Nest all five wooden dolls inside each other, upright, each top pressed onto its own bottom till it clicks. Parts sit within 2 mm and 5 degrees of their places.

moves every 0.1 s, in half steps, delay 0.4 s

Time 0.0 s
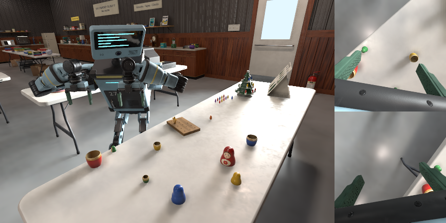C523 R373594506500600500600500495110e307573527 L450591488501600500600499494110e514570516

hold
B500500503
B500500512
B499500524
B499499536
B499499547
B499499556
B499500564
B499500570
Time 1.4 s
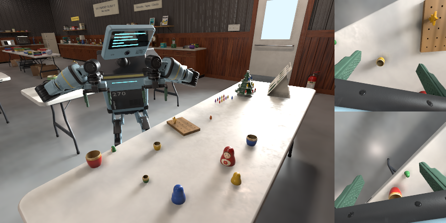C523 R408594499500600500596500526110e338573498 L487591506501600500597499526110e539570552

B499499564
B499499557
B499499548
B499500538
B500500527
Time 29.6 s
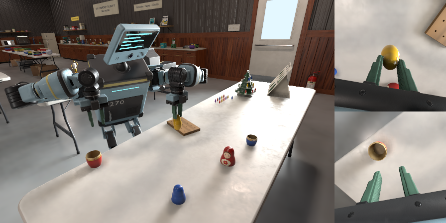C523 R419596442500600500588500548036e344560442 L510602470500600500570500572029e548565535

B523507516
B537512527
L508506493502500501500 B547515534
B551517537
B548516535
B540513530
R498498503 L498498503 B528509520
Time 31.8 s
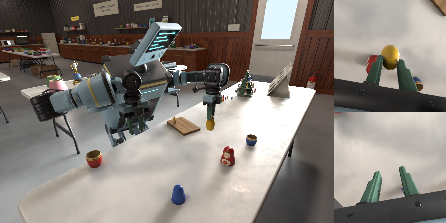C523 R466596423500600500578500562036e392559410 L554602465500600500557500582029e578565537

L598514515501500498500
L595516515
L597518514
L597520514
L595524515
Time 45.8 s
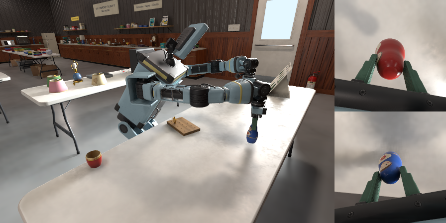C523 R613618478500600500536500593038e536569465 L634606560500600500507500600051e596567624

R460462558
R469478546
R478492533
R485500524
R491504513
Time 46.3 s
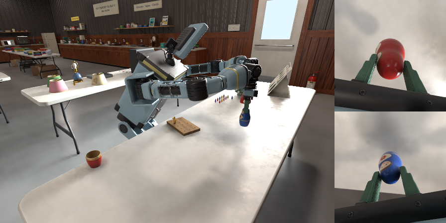C523 R603602491501600500536500593038e533561461 L634606560500600500507500600051e596567624

hold
hold
hold
B499499498
B497496493
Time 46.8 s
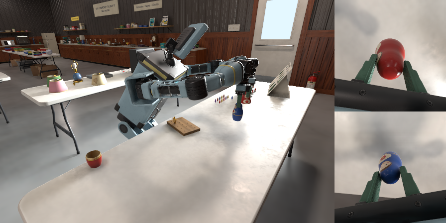C523 R598601498500600500536500593038e532561461 L634606560500600500507500600051e596567624

B494492486
B490487479
B486483473
B483480466
B480478460
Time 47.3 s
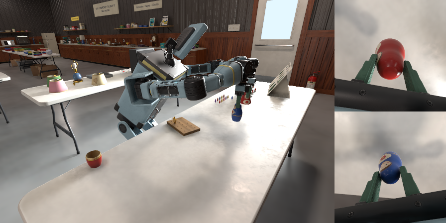C523 R595601495500600500538500592038e528561458 L632606555500600500509500600051e595567621

B478475455
B475472450
B473469446
B471467443
B470466440
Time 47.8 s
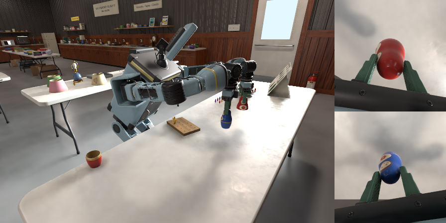C523 R569601472500600500551500586038e498561445 L614606527500600500523500597051e586567597

B469466438
B468465436
B468464436
B468464437
B469466439
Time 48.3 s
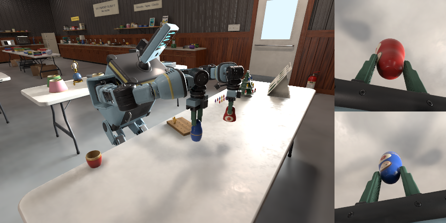C523 R516601440500600500570500571038e446561433 L573606483500600500546500589051e566567561

B470467440
B472468443
B474470447
B476472451
B479475456
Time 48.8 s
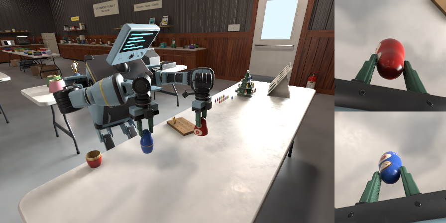C523 R459601424500600500585500553038e389561433 L524606451500600500566500575051e536567528

B481478462
B484482468
B488486475
B491490481
B495493488
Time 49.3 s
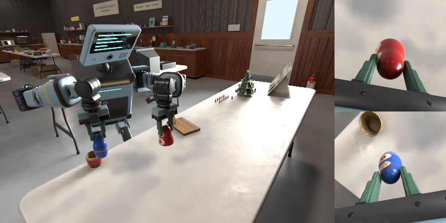C523 R419601420500600500592500539038e347561441 L488606437500600500577499564051e508567509

hold
hold
hold
hold
hold
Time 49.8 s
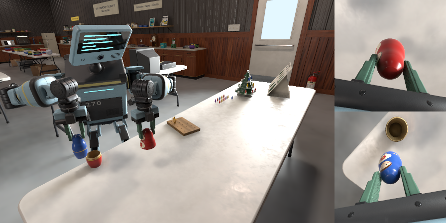C523 R404601420500600500595500533038e333561446 L474606433501600500581500559051e498567504

hold
hold
hold
R504504518
R507510538
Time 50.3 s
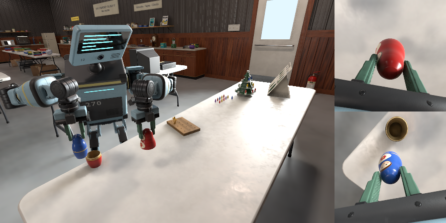C523 R404601420500600500594500533038e333561446 L474606433500600500581500559051e499567504

R512516555
R513522567
R512524561
R510524547
R508524533
R503520520
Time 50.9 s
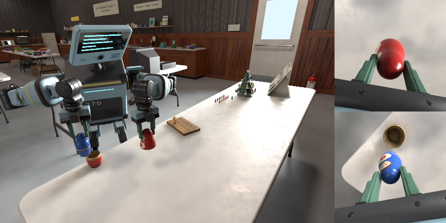C523 R407604431500600500594500533038e332563446 L474606433500600500581500559051e499567504

R501510508
hold
hold
R500500500
R500504500
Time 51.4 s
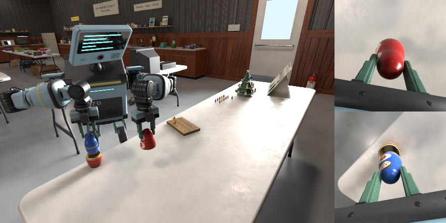C523 R408609439500600500595500533038e332566445 L474606433500600500581500559051e499567504

R496516502
R493530502
R496548502
R499560502
R500554500
R498538499
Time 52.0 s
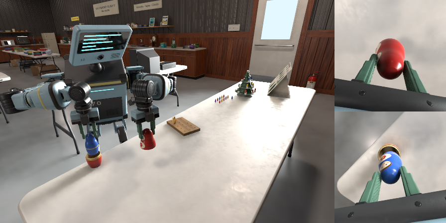C523 R408612440500600500594500533038e331568445 L474606433500600500581500559051e499567504

R500526500
R500520500
R500516500
R500510500
R500506500
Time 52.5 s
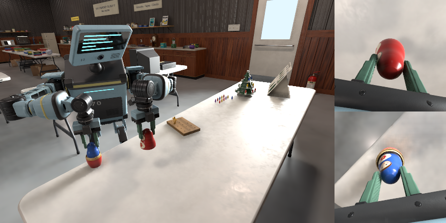C523 R407625440500600500594500533038e330574445 L474606433500600500581500559051e499567504

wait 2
R500502500
R500498500
R499496502
hold
R500502500
R500508500
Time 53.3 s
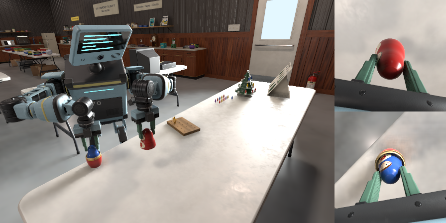C523 R407627440500600500594500533038e330575445 L474606433500600500581500559051e499567504

hold
hold
R500500500
hold
hold
hold
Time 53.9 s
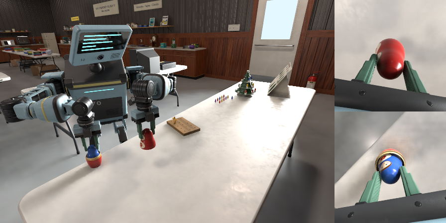C523 R407627440500600500594500533038e330575445 L474606433500600500581500559051e499567504

R500500500500500500515
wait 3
R500494500 L494498501
R500478500 L476494502
R494460501 L455490504
R480444500 L435486507
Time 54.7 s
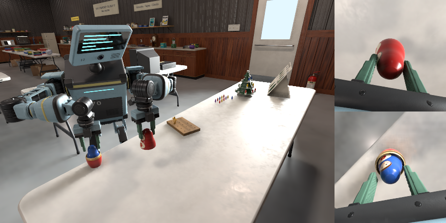C523 R407627440500600500594500533053e330575445 L474606433500600500581500559051e499567504

R460438498 L420486508
R432446495 L410486508
R411460492 L402488508
R404472492 L401488510
R403478494 L403490511500500503500
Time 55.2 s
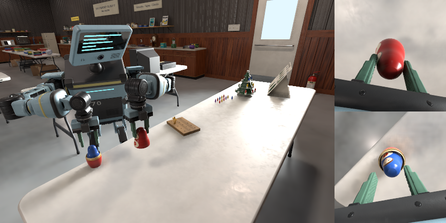C523 R403616440500600500594500533053e326570445 L461603434501600500581500559051e495566501

R400482494e410494526 L400492511e452484477
R399488493e408496532 L400494511e447470481
R399492493e411502537 L401498510e441478479
R399498493e415504542 L410504508e443494480
R400504494 L430510508
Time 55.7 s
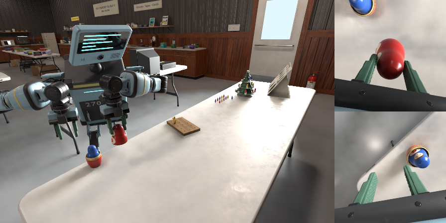C523 R380608438501600500594500533053e301568449 L437601437500600500581500559051e482563494

R408508494 L451514506
R426512496 L468516504
R448516497 L482516501
R470520498
R484518498
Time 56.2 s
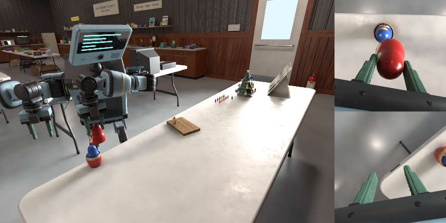C523 R352607436500600500594500533053e278569461 L414602439500600500581500559051e469561490

hold
hold
R500500500
hold
L496506502
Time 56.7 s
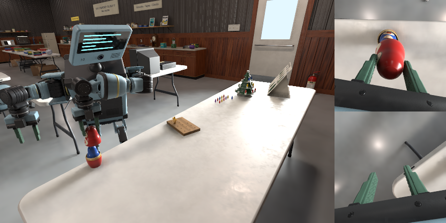C523 R342611435500600500594500533053e272572466 L410604440500600500581500559051e468562489

L483522503
L476540505
L485556504
L496560502
L500552500
L500538500
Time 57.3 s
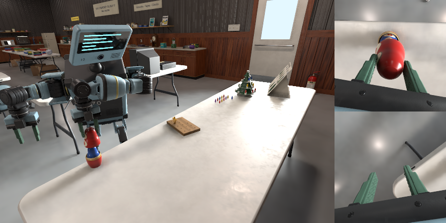C523 R341611435500600500594500533053e272572466 L408609440500600500581500559051e466565489

L500526500
L500518500
L500514500
L500510500
hold
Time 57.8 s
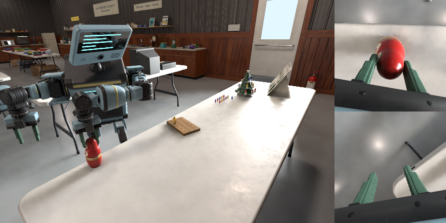C523 R341611435500600500594500533053e272572466 L407622440500600500581500559051e467571488

hold
L500502500
L500498500
L500492500
L500486500
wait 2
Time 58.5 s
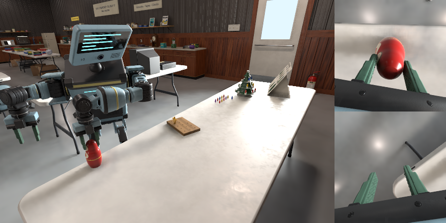C523 R342612435500600500594500533053e272572466 L407623440500600500581500559051e467572488

hold
L500504500
L500508500
L500510500
L500508500500500500525
hold
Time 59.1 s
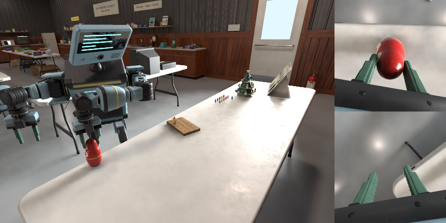C523 R342611435500600500594500533053e272572466 L407621440500600500581500559051e467571488

hold
hold
L500498500
L500484500
L500466500
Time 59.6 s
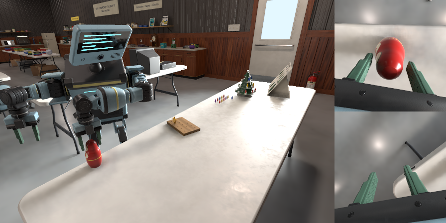C523 R341611435500600500594500533053e272572466 L407623440500600500581500559076e467572488

L500446500
L503432502500500500534
L514424508
L530426517
L547438527
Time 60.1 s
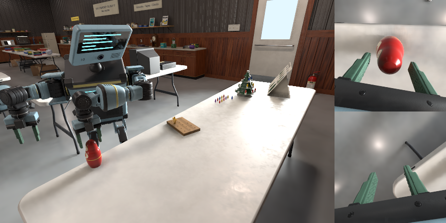C523 R341611435500600500594500533053e272572466 L407614440500600500581500559077e467569488

L558450535
L552468533
L543482526
L530494517
L521502513
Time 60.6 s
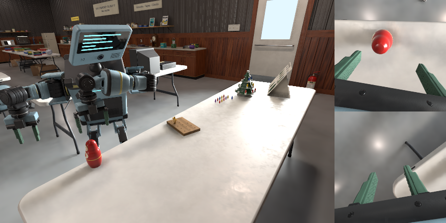C523 R341611435500600500594500533053e272572466 L416598446500600500581500559110e476560492

L511504508e511498505
Le505496504
hold
hold
hold
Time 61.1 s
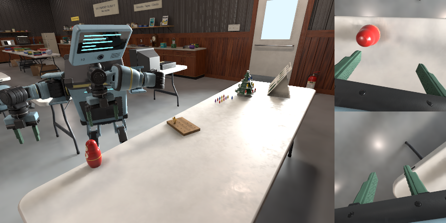C523 R342612435500600500594500533053e272572466 L424596451500600500581500559110e484559496

hold
hold
hold
hold
hold
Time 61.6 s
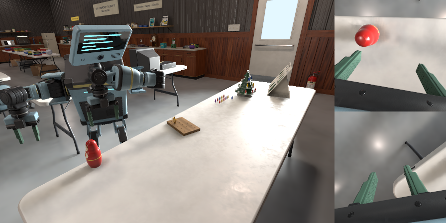C523 R341611435500600500594500533053e272572466 L424596451500600500581500559110e484559496

hold
hold
hold
hold
hold
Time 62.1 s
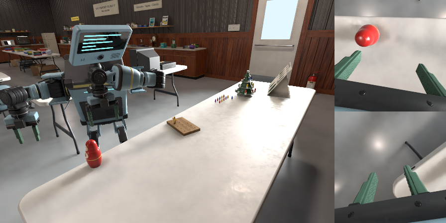C523 R341611435500600500594500533053e272572466 L424596451500600500581500559110e484559496

done
